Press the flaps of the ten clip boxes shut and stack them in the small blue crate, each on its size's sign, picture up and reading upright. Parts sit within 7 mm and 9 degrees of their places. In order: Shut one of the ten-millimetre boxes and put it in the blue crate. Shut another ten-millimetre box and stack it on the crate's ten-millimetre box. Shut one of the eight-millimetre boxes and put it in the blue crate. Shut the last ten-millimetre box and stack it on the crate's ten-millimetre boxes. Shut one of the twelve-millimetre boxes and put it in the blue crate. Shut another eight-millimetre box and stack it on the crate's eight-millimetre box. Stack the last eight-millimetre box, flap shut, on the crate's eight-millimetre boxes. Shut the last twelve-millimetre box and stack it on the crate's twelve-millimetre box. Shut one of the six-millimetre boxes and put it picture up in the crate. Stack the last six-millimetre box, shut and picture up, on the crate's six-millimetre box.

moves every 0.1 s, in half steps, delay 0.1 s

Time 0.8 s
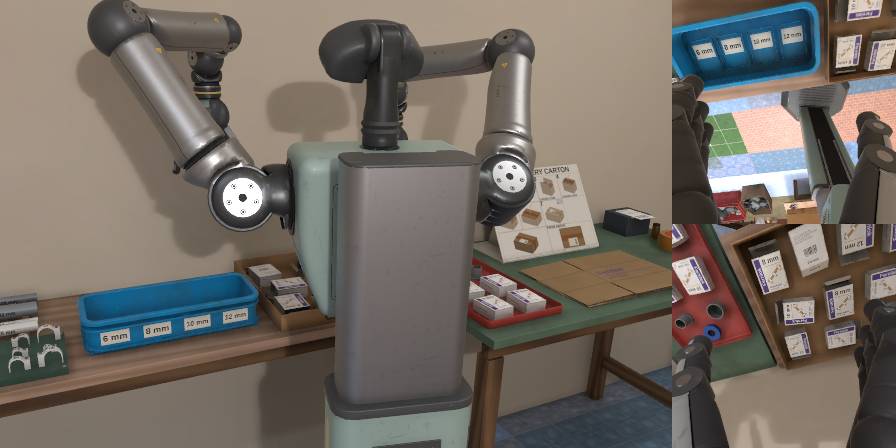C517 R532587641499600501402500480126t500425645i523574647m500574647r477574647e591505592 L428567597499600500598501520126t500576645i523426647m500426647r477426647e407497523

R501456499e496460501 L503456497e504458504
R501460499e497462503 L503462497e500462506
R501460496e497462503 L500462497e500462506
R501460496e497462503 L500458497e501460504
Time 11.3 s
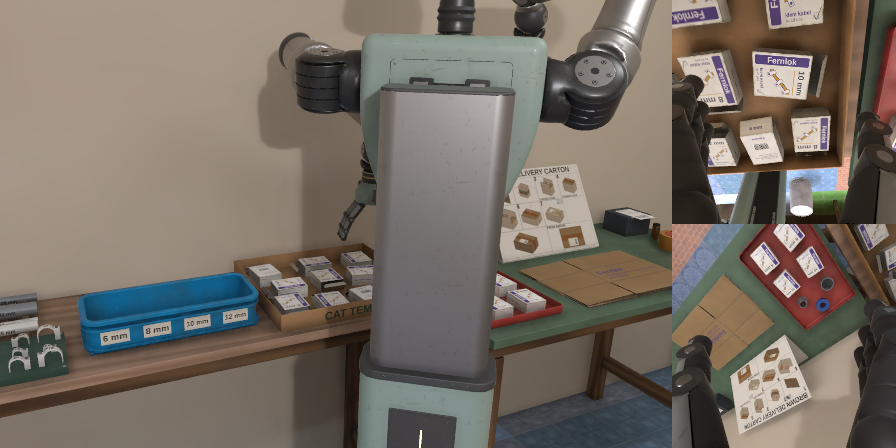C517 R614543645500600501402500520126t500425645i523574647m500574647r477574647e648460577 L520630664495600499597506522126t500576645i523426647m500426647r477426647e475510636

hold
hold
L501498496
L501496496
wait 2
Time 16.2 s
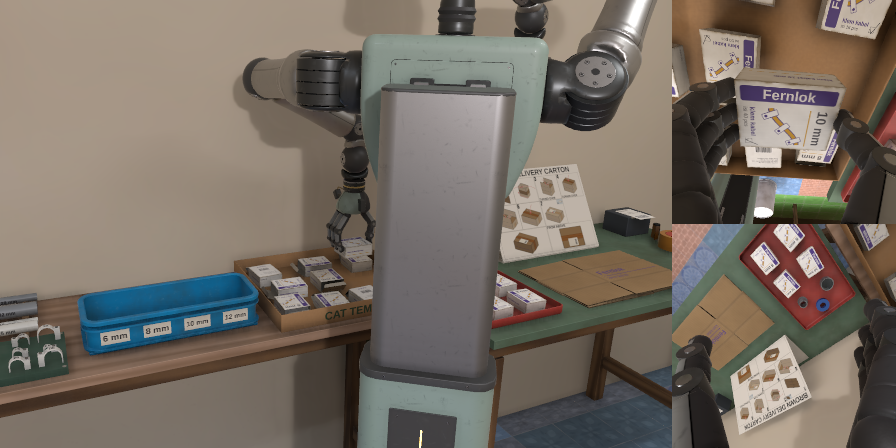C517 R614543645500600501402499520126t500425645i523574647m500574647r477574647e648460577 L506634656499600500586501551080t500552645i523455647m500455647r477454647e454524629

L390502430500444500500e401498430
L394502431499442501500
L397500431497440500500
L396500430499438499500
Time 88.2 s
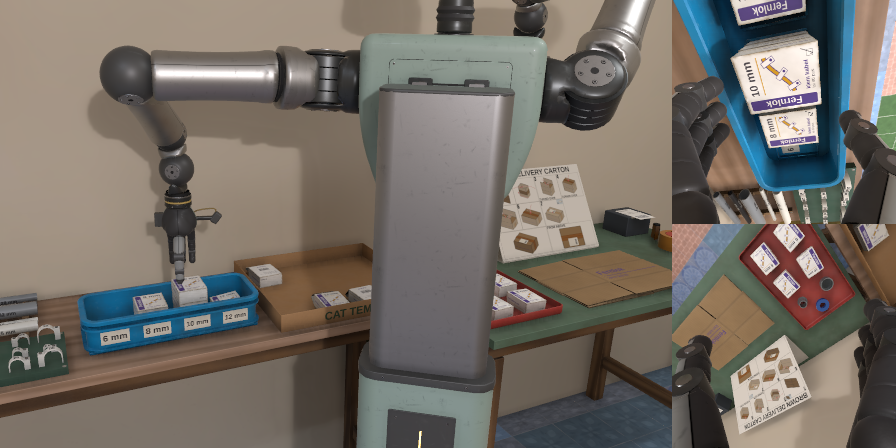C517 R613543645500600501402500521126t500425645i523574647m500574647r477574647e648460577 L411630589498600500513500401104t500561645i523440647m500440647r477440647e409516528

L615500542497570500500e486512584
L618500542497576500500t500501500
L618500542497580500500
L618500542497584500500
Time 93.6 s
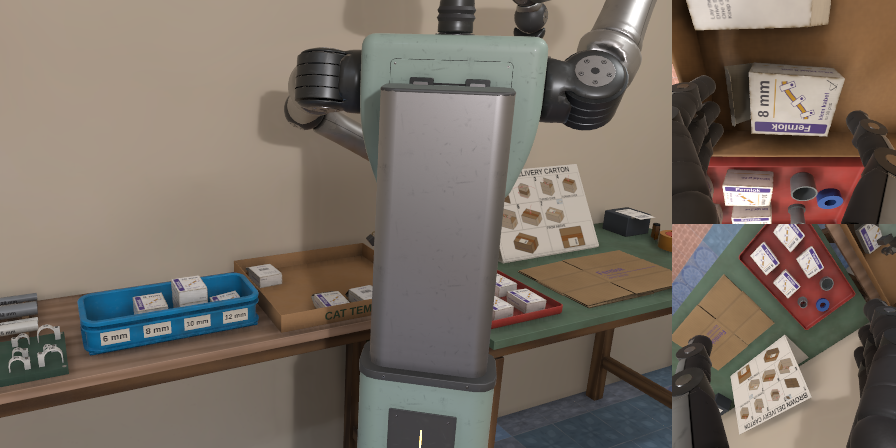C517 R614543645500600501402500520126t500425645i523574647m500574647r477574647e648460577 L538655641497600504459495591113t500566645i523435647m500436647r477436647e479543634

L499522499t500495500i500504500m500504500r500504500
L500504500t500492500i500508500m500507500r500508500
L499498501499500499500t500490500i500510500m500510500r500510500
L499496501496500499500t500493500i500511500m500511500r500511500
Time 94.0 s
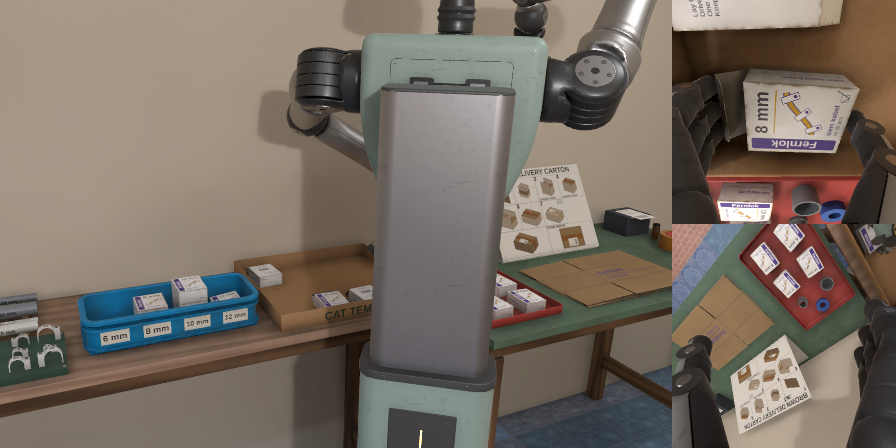C517 R614543645500600501402500520126t500425645i523574647m500574647r477574647e648460577 L538660641497600504459495591105t500562645i523439647m500439647r477439647e480546633

L497494503494500497500t500505500i500511500m500511500r500512500
L497494503494500497500i500511500m500511500r500511500
L496496504494500497500t500501500i500499500m500498500r500499500
L496496504t500490500i500501500m500501500r500501500
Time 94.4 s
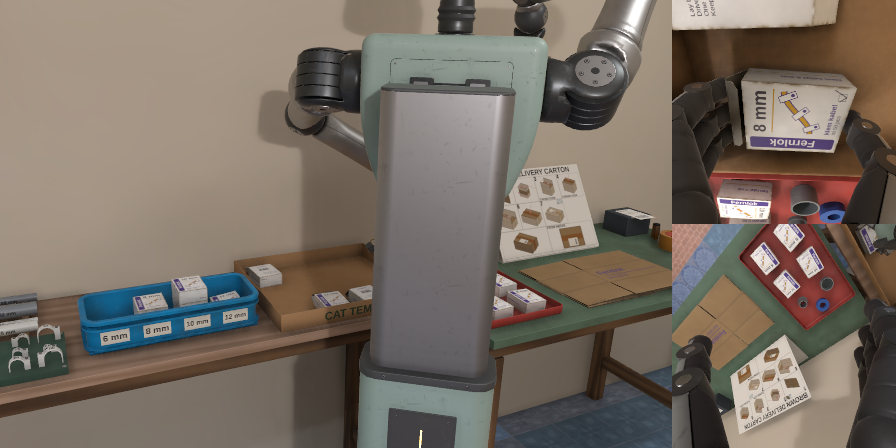C517 R614543645500600501402499520126t500425645i523574647m500574647r477574647e648460577 L538659642499600500459500591092t500562645i523452647m500452647r477452647e479546633

L497496506499500499500t500485501i500502500m500502500r500502500
L497498503t500487500i500505500m500505500r500505500
L499498501t500490500i500506500m500506500r500506500
Lt500492500i500506500m500506500r500506500
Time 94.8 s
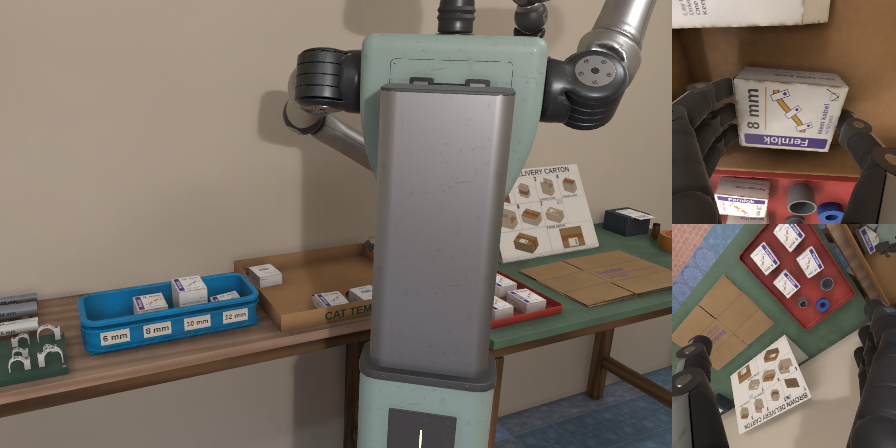C517 R614543645500600501402500520126t500425645i523574647m500574647r477574647e648460577 L537659643500600498459502591082t500553646i523453647m500453647r477453647e478545633

L499498499t500492500i500507500
L499498499t500491500m500506500r500506500e506494503
Lt500490500r500506500
hold
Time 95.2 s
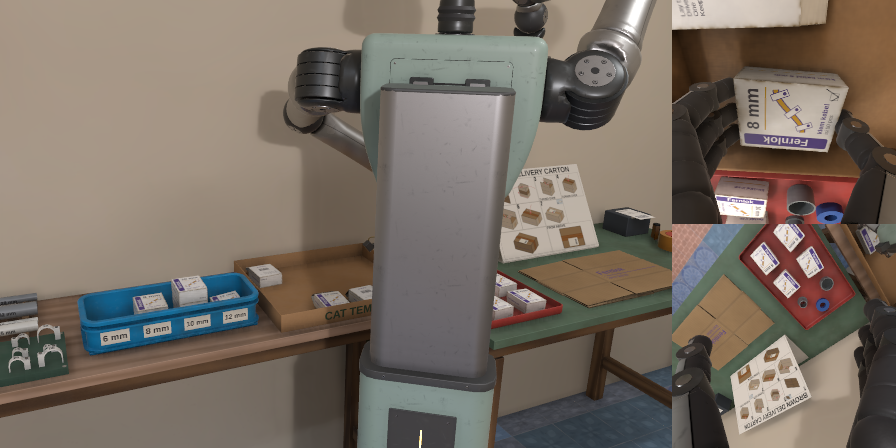C517 R614543645500600501402500520126t500425645i523574647m500574647r477574647e648460577 L537659643500600498459502591080t500552646i523455647m500455647r477455647e478545633

L500496497
L499478499
L499456499
L499428499500492500500
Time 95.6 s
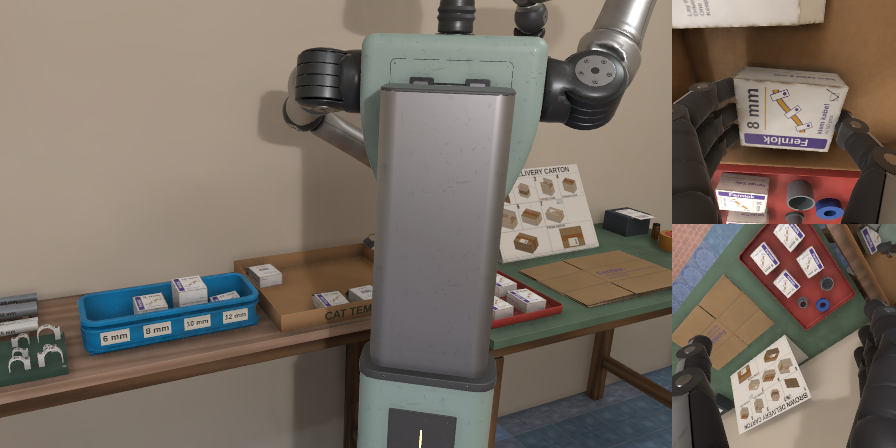C517 R614543645500600501402500520126t500425645i523574647m500574647r477574647e648460577 L537656643500600498459502591080t500552645i523455647m500455647r477455647e478543633

L494406497499482501500
L480392492499466501500
L459398482499452501500e442448494
L426426470500444500500e418462479
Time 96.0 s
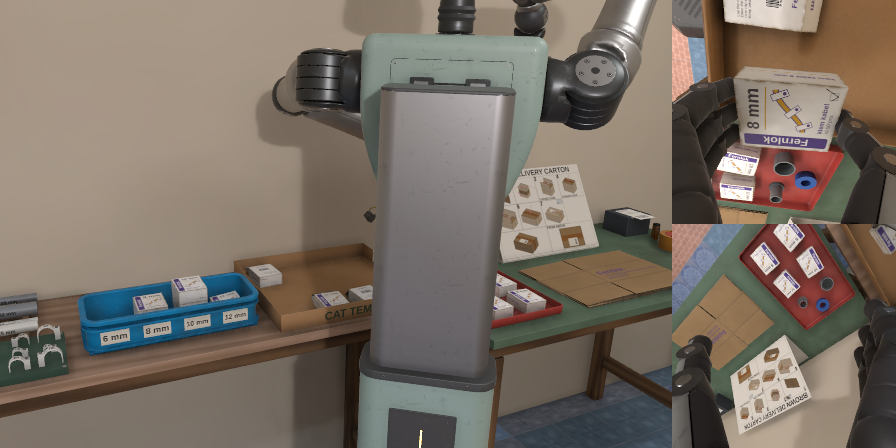C517 R614543645500600501402499520126t500425645i523574647m500574647r477574647e648460577 L535635642501600498442502582080t500552645i523455647m500455647r477455647e471534634

L400468456499440501500e397486462
L385490450499436501500e387498447
L383498451500436500500e389498434
L382500450499432501500
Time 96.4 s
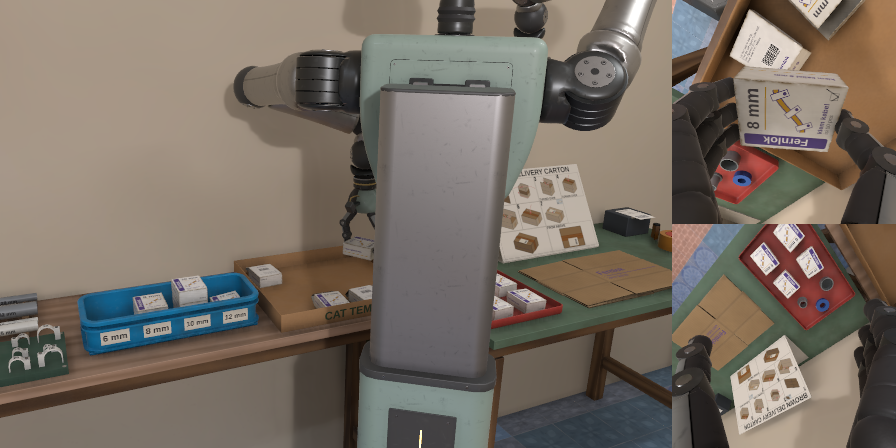C517 R613543645500600501402499520126t500425645i523574647m500574647r477574647e648460577 L513628633501600499412502547080t500552645i523455647m500455647r477455647e450529626

L385502450499432501500
L386502451499430501500
L386500451499426501500
L386500451499426501500
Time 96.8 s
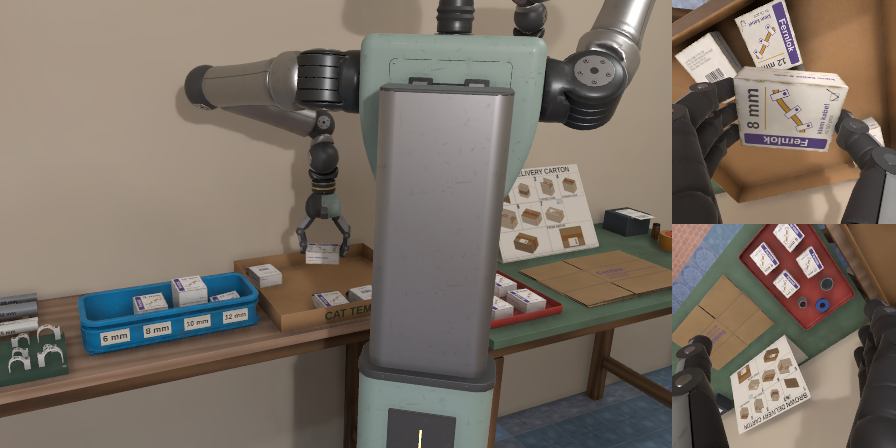C517 R613543645500600501402500520126t500425645i523574647m500574647r477574647e648460577 L487628622501600499400501496080t500552645i523455647m500455647r477455647e426528606

L386500451499426501500
L386500451499424501500
L386500451500424500500
L385498453500426500500e472470365
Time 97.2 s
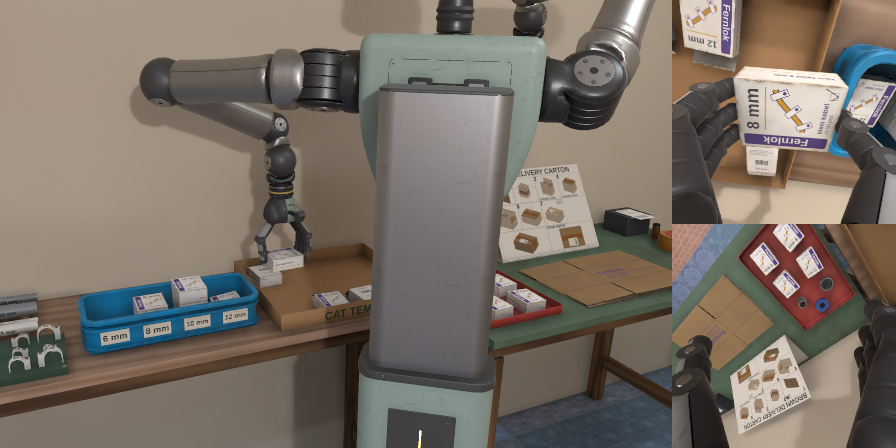C517 R613543645500600501402500520126t500425645i523574647m500574647r477574647e648460577 L462629611501600500418501442080t500552645i523455647m500455647r477455647e410523578

L385498453499426501500e484476373
L389500454499430501500e495482387
L385500453499432501500e502478397
L385500453500434500500e508480408
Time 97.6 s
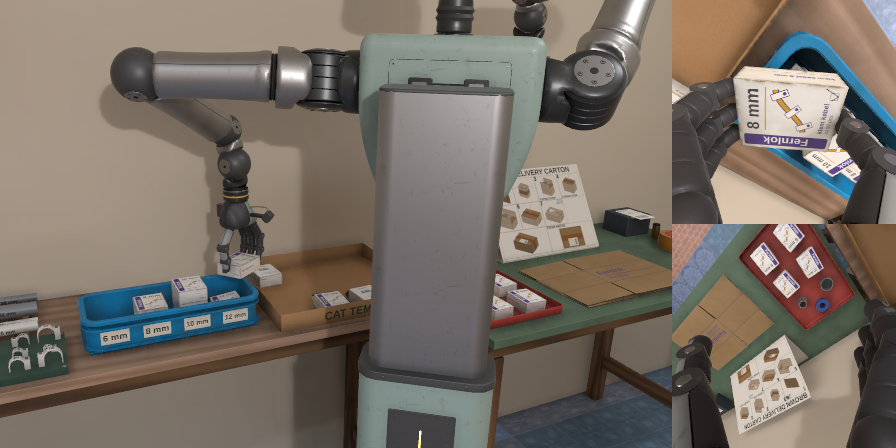C517 R613543645500600501402500521126t500425645i523574647m500574647r477574647e648460577 L436629600501600500461500408080t500552645i523455647m500455647r477455647e406517549

L383500451500436500500e513486421
L386500451499442501500
L386500451499446501500
L389500454500450500500
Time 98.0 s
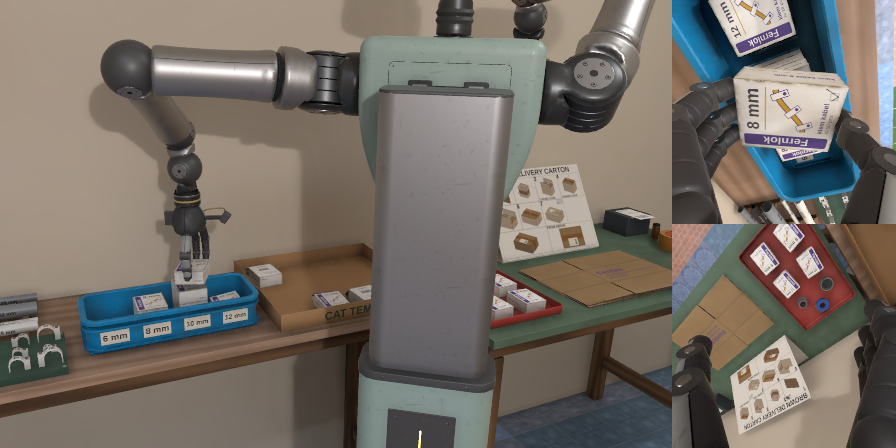C517 R613543645500600501402500521126t500425645i523574647m500574647r477574647e648461577 L410629588501600500508500400080t500552645i523455647m500455647r477455647e408514531

L393500455500456500500e507502476
L406498459499466501500e504508484
L427500469500476503500
L456498480501486501500
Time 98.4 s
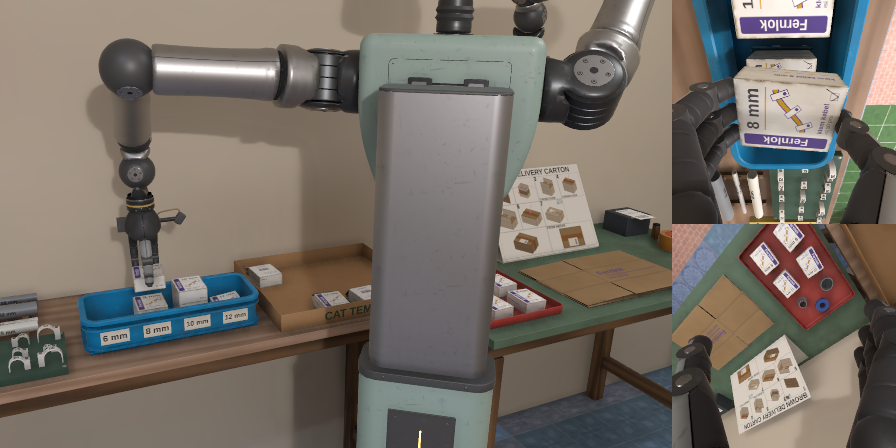C517 R613543645500600501402500520126t500425645i523574647m500574647r477574647e648460577 L388630579501600500538499408080t500552645i523455647m500455647r477455647e410513525

L480496489500494500500
L490498493499496501500
L491498494
hold
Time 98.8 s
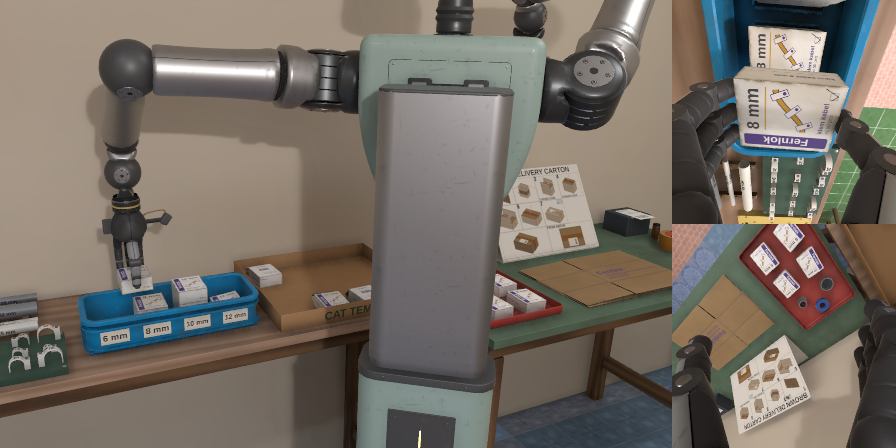C517 R613543645500600501402500520126t500425645i523574647m500574647r477574647e648460577 L383629576501600500544499410080t500552645i523455647m500455647r477455647e410513524

L500498497
hold
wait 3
L504498499
hold
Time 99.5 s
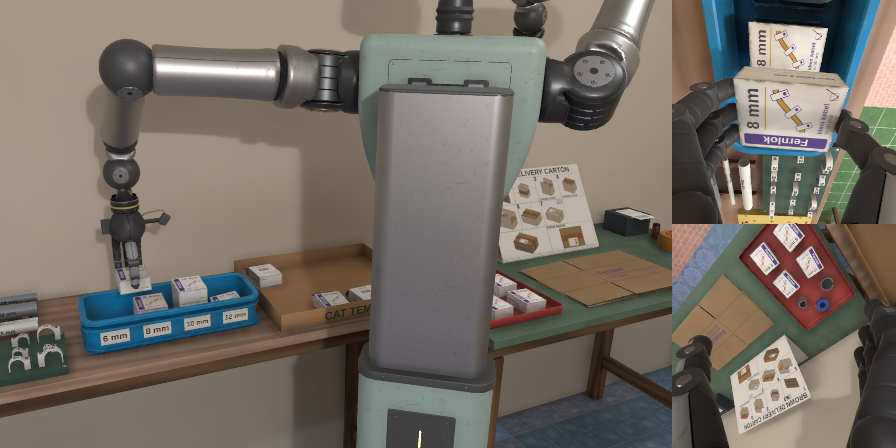C517 R613543645500600501402500520126t500425645i523574647m500574647r477574647e648460577 L383629576501600500543499410080t500552645i523455647m500455647r477455647e410513525

L503498497
hold
hold
L520502508501498501500
L536512518504498504500
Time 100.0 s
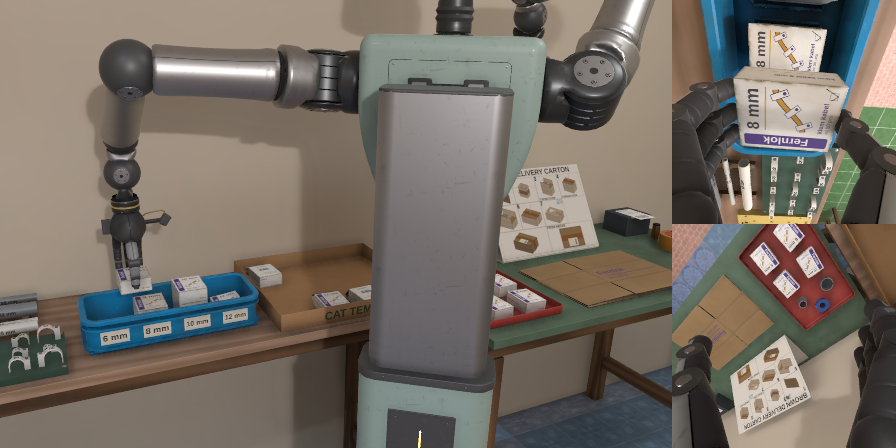C517 R613543645500600501402500520126t500425645i523574647m500574647r477574647e648460577 L383630577501600500544500410080t500552645i523455647m500455647r477455647e410513524

L536532518503500506500
L529550514t500493500i500505500m500504500r500504500
L517546508501500501500t500498500i500502500m500501500r500502500
L504528501t500501500i500499500m500499500r500499500e496516510
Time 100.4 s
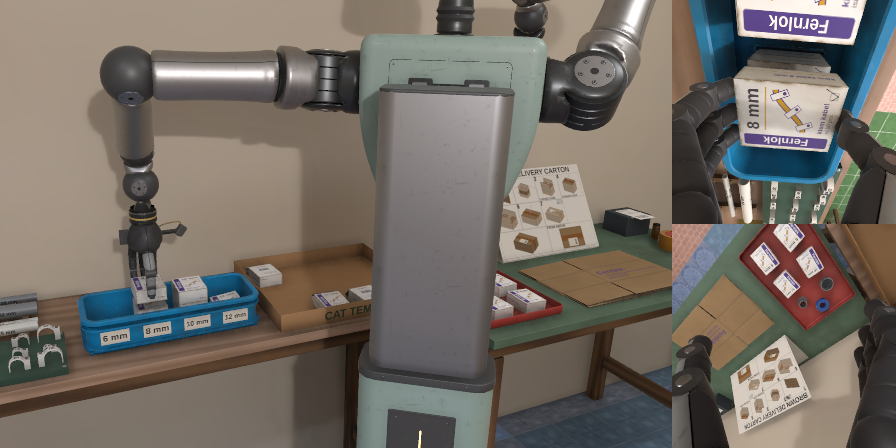C517 R614543645500600501402500521126t500425645i523574647m500574647r477574647e648460577 L390638581498600501544502410080t500552645i523455647m500455647r477455647e409516527

L500512497e499514501
L501500496i500499500m500499500r500499500e500504500
Lt500501500i500498500m500498500r500499500
Lt500503500i500497500m500497500r500497500
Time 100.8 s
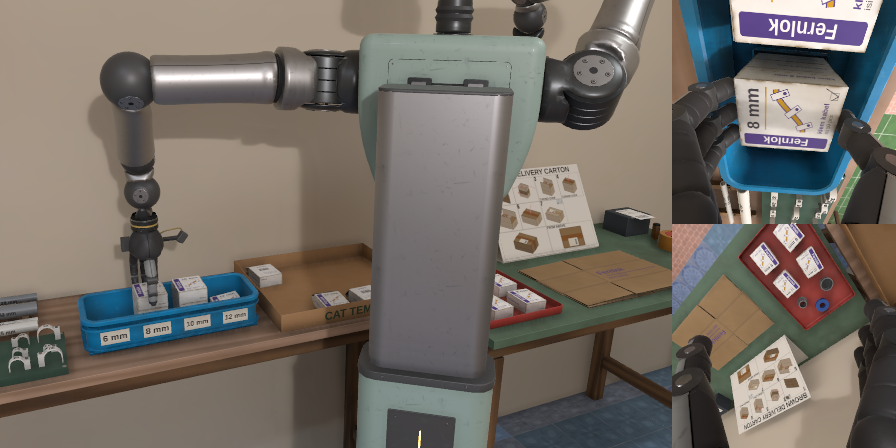C517 R613543645500600501402500520126t500425645i523574647m500574647r477574647e648460577 L390641581498600502544502410083t500554645i523453647m500453647r477454647e409518528

Li500497500m500497500r500497500
Lt500502500i500497500m500497500r500497500
Lt500499500r500497500
Lt500498500i500498500m500498500
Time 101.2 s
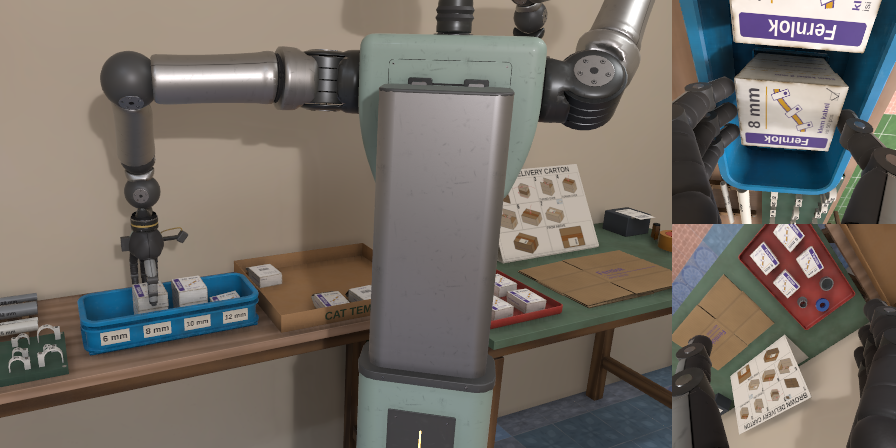C517 R613543645500600501402500520126t500425645i523574647m500574647r477574647e648460577 L390641581498600502544502410088t500556645i523450647m500450647r477451647e409518528

L501486496
L503466494t500498500
L520452500500508500500t500502500i500496500m500496500r500496500
L548446510500524500500t500505500i500493500m500493500r500493500
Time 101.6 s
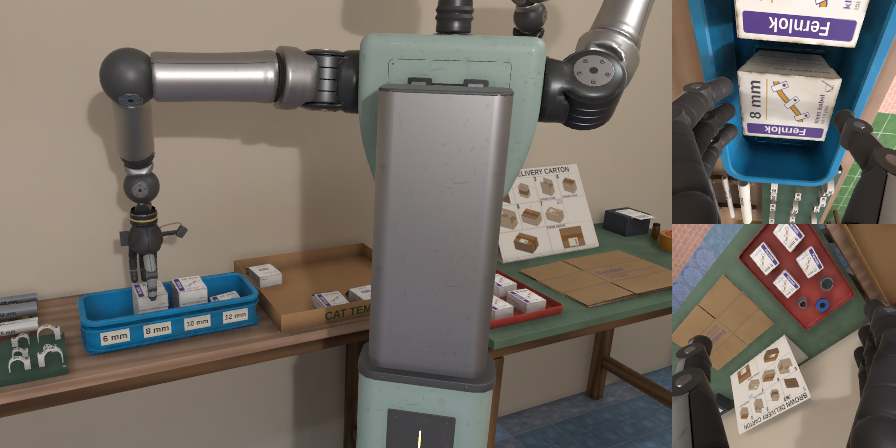C517 R613543645500600501402500520126t500425645i523574647m500574647r477574647e648460577 L391636580498600502543502410088t500554645i523449647m500449647r477449647e409517526

L578458523497546500500t500509500i500490500m500490500r500490500
L604482534497570500500t500512500i500489500m500489500r500489500e492492528
L614498538497586500500i500490500m500490500r500490500e487500548
L610500536497594500500t500507499e485504558
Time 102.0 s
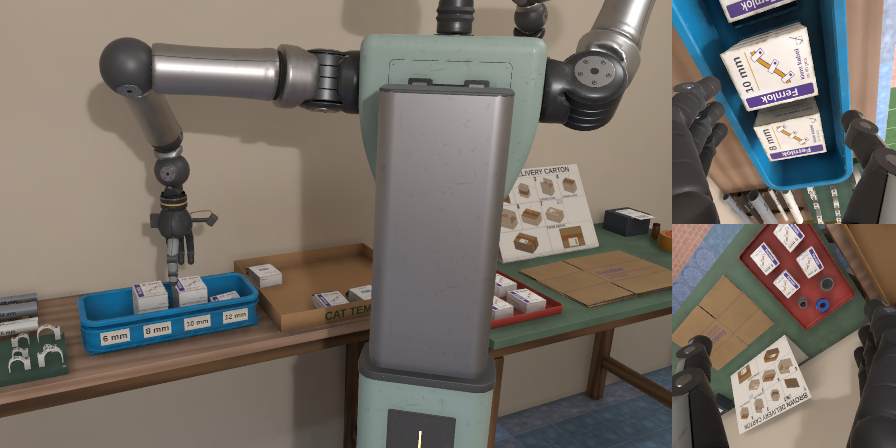C517 R614543645500600501402500521126t500425645i523574647m500574647r477574647e648460577 L409630587498600501503501400108t500563646i523438647m500438647r477438647e409513527

L607502533497600500500m500497499e486506570
L598502528497598503500e489514572
L595500525497598503500
L594500527499598501500
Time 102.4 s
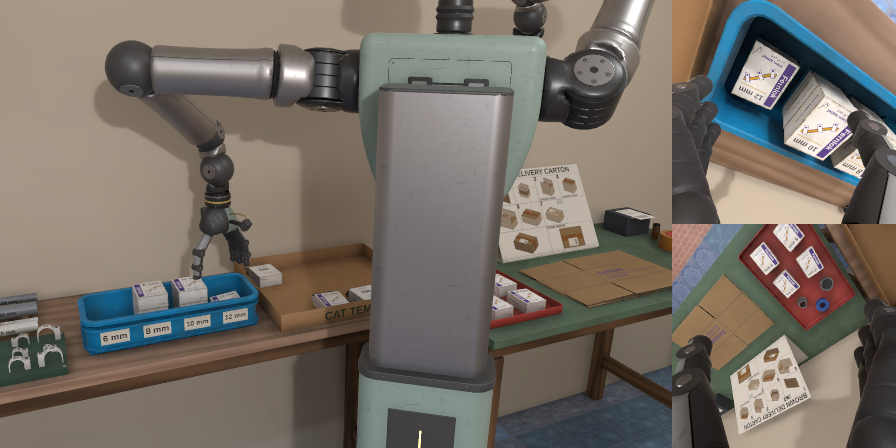C517 R613543645500600501402500520126t500425645i523574647m500574647r477574647e648460577 L431631595497600499433497425116t500567645i523433647m500434647r477433647e406514542

L591500527500598503500t500501500
L591500527500598503500
L590500528500598503500
L592500528501598504500
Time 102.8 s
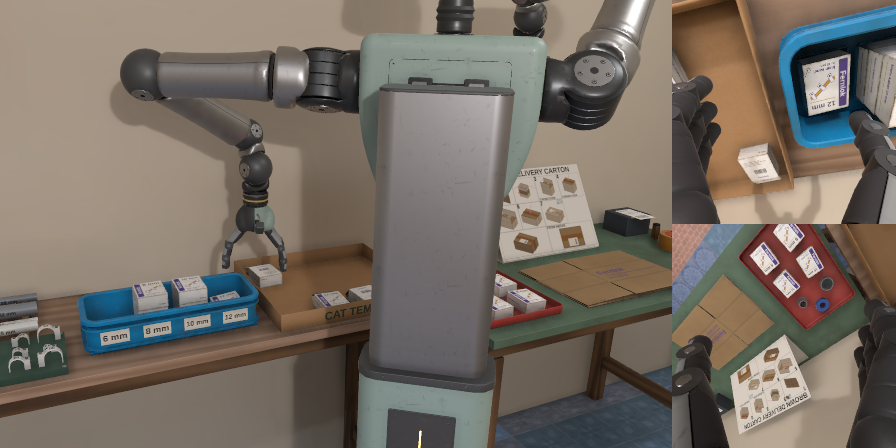C517 R613543645500600501402500520126t500425645i523574647m500574647r477574647e648460577 L451631602495600501400495492117t500569645i523433647m500433646r477433647e406518561

L600500529503598506500
L604500531504598504500
L608502532503596503500e556532621
L611504535503590503500
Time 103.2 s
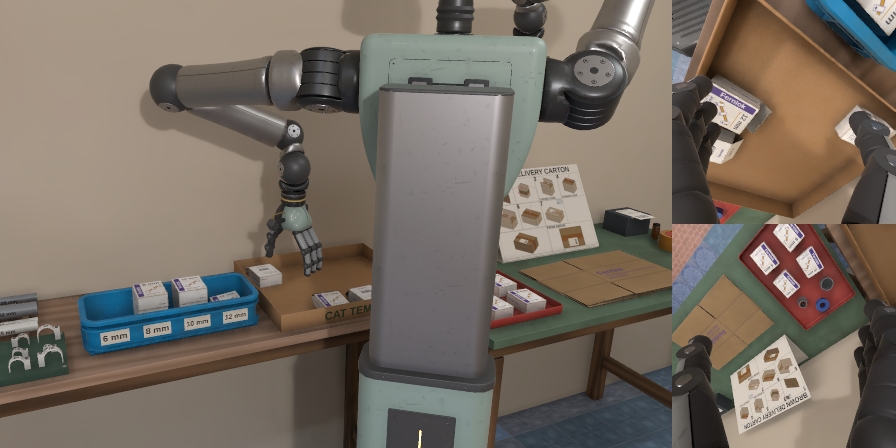C517 R613543645500600501402500520126t500425645i523574647m500574647r477574647e648460577 L473632610495600506423492563118t500569645i523433647m500433646r477433647e413527585

L601520534503572503500
L581550523503548500500
L550562512501524499500
L520554502501508499500
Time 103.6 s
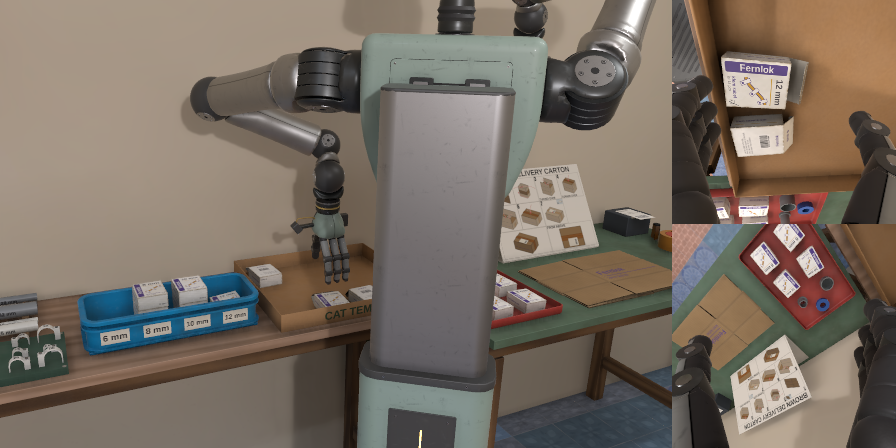C517 R614543645500600501402500520126t500425645i523574647m500574647r477574647e648460577 L493640618497600509460491591118t500569645i523433647m500433646r477433647e428534607

L503534497
L497512497
L500502497
L501498499500500500500
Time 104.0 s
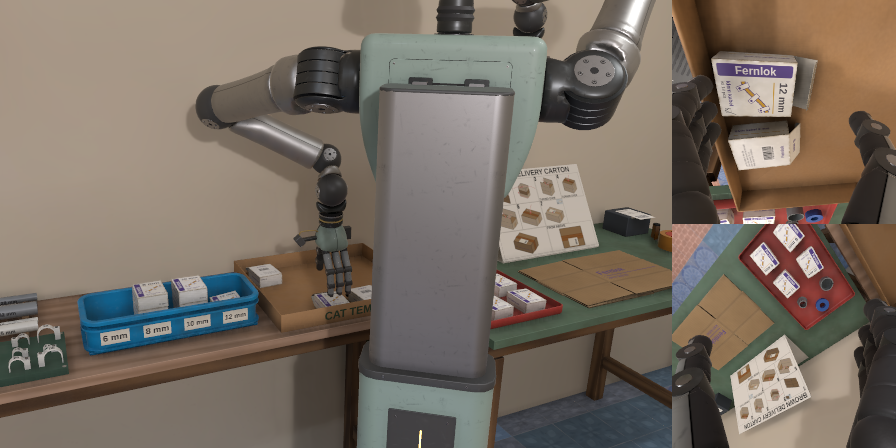C517 R613543645500600501402500520126t500425645i523574647m500574647r477574647e648460577 L493646618497600509462490592118t500569645i523433647m500433646r477433647e431539609

hold
L503506497
L501524493499498504500
L500532492
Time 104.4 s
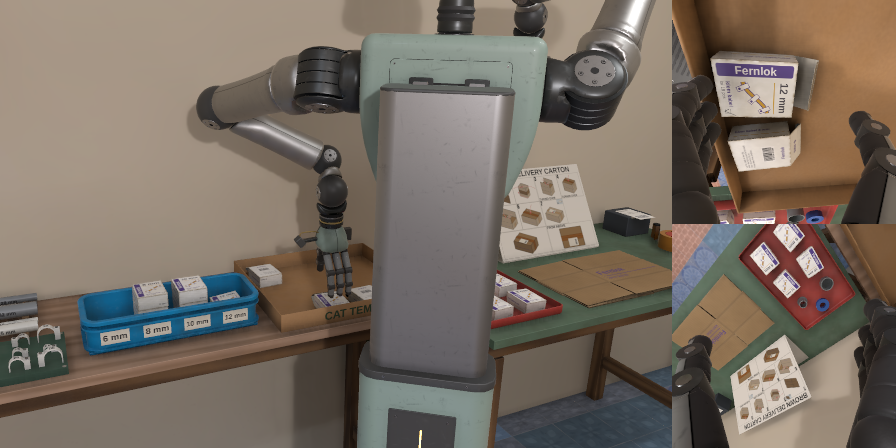C517 R613543645500600501402500520126t500425645i523574647m500574647r477574647e648460577 L494647618497600509462490592118t500569645i523433647m500433646r477433647e431539609

L500528494
L500518497
L500508497
L499500504
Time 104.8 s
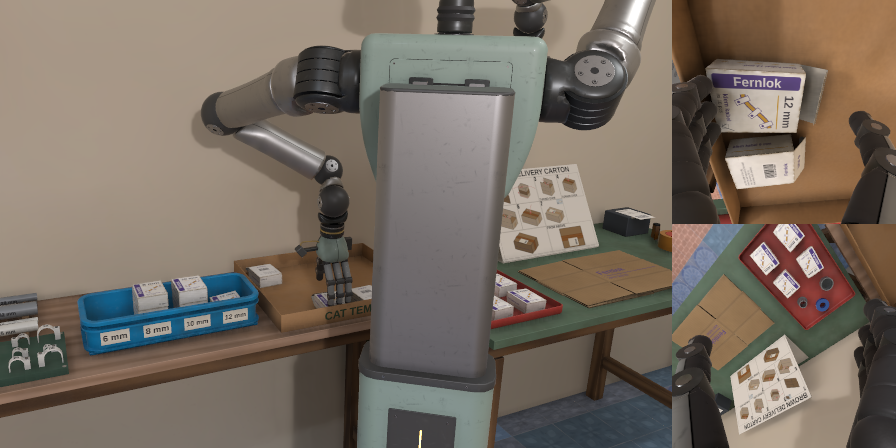C517 R613543645500600501402500520126t500425645i523574647m500574647r477574647e648460577 L493653617495600509462490592118t500569645i523433647m500433646r477433647e433543610

L495498514
L492498520i500500499
L490498521
L495494514497500500500i500501499
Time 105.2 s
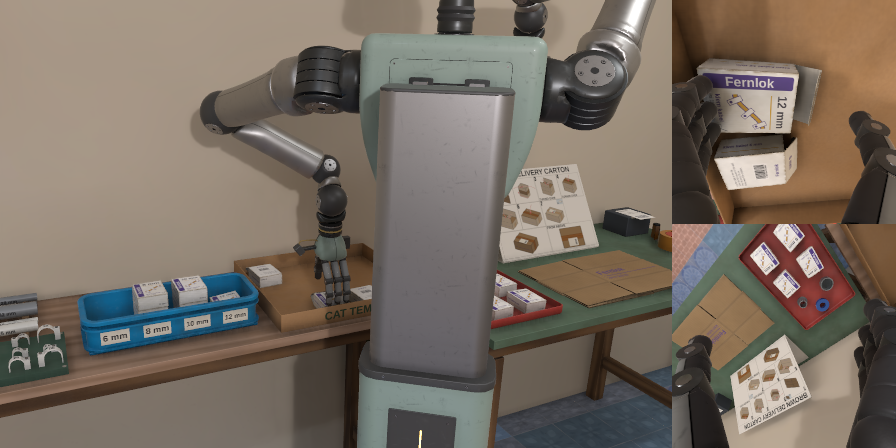C517 R613543645500600501402500520126t500425645i523574647m500574647r477574647e648460577 L492653621495600508461490592118t500569645i523433647m500433646r477433647e433542610

L501488499491500497500
L505486489481500493500
L505490486476500491500e499486504
L503494489480500492500i500499500
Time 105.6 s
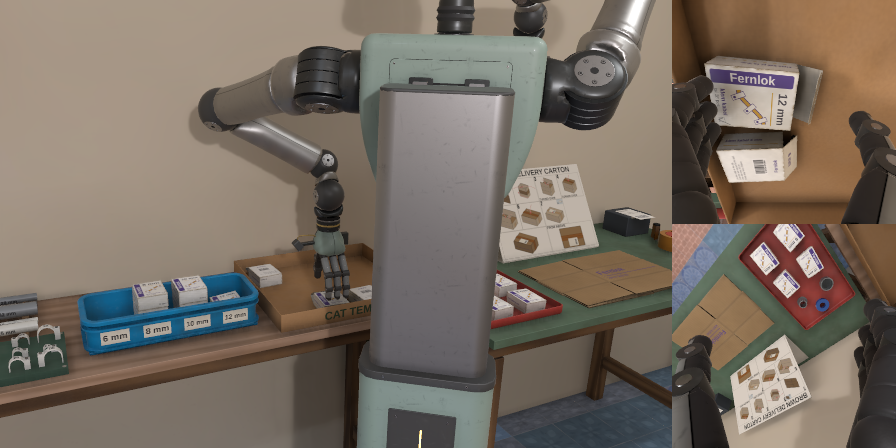C517 R613543645500600501402500520126t500425645i523574647m500574647r477574647e648460577 L492651621499600499461501592118t500569645i523434646m500433646r477433647e432540610

L501498493490502496500
hold
L501498499
hold
L501496496506500503500
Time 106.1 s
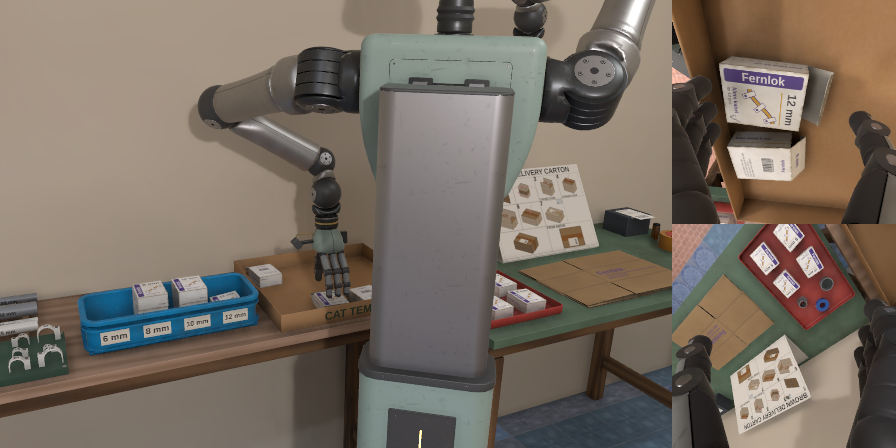C517 R613543645500600501402500520126t500425645i523574647m500574647r477574647e648460577 L492651619502600492462509592118t500569645i523433646m500433646r477433647e432539610

L503492491517500508500
L504492487524500509500
L505502489526502508500
L506512491519502507500
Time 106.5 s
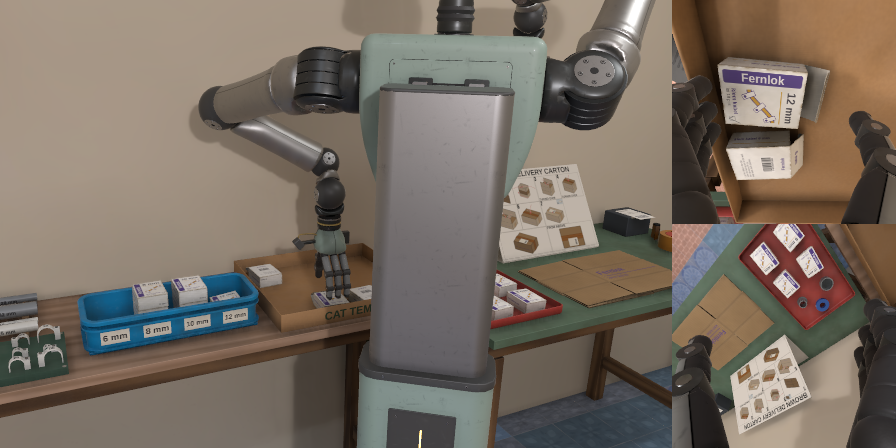C517 R613543645500600501402500520126t500425645i523574647m500574647r477574647e648460577 L493650619497600502462497592118t500569645i523433646m500433646r477433647e432540610

L503516494
L501514499
hold
L497500503
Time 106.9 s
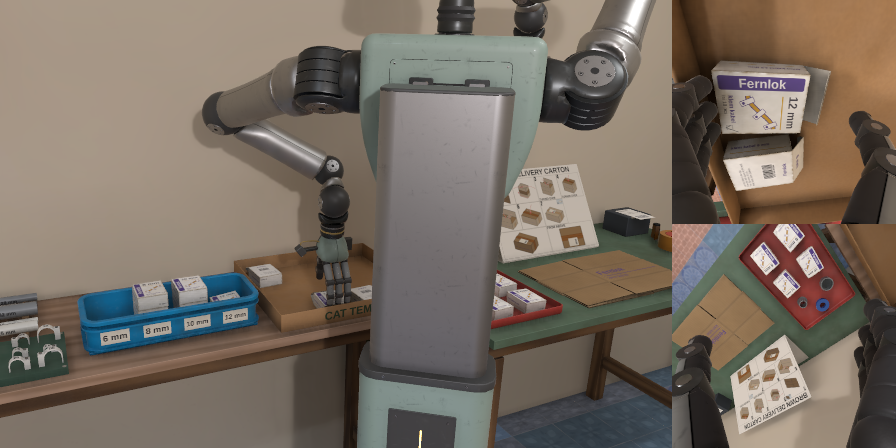C517 R613543645500600501402500520126t500425645i523574647m500574647r477574647e648460577 L493653618494599510463488592118t500569645i523433646m500433646r477433647e434543611

L495498511
L496494513497500497500
L500484503489500495500
L501482496479500493500
